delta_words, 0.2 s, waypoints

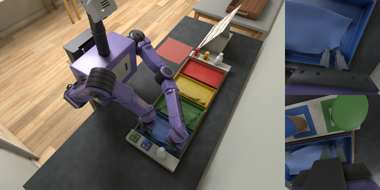R 5 962 403, 0 100 0, -82 0 57, 25. L 148 965 297, 0 100 0, 82 0 -57, 22. Base. Camera 1800, -2 83 56, 100 3 0

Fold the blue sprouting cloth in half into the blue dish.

R left 6 down 1 away 4 tipaway 0 open 11 L right 4 down 1 near 4 tipaway 0 open 6 B501500500
